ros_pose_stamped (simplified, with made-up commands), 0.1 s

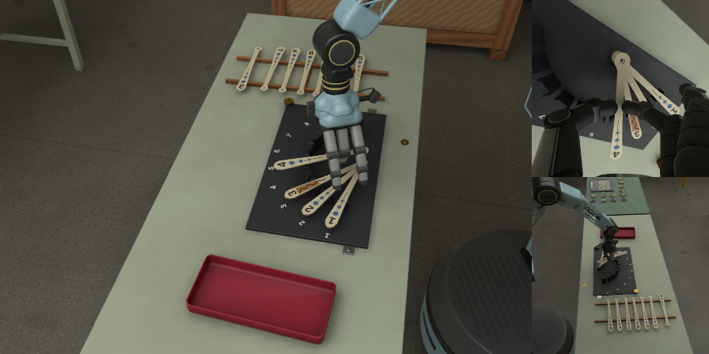R 643 -39 72, -3 14 -99, -13 98 15, 5, tips 0 -16 157, 30 103 172, 0 12 161, -30 105 172. Camera 855 937 1008, -3 -70 -71, -100 8 -4
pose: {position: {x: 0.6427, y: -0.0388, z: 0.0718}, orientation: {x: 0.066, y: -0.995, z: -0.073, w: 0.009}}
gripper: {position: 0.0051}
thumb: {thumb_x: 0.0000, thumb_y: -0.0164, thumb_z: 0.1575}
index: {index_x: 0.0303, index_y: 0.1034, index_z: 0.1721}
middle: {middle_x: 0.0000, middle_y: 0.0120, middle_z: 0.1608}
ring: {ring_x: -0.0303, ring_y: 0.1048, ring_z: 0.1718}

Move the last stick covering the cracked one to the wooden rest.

pose: {position: {x: 0.6418, y: -0.0387, z: 0.0727}, orientation: {x: 0.065, y: -0.995, z: -0.073, w: 0.009}}
gripper: {position: 0.0000}
thumb: {thumb_x: 0.0000, thumb_y: -0.0130, thumb_z: 0.1558}
index: {index_x: 0.0303, index_y: 0.0964, index_z: 0.1761}
middle: {middle_x: 0.0000, middle_y: 0.0037, middle_z: 0.1562}
ring: {ring_x: -0.0303, ring_y: 0.1004, ring_z: 0.1737}
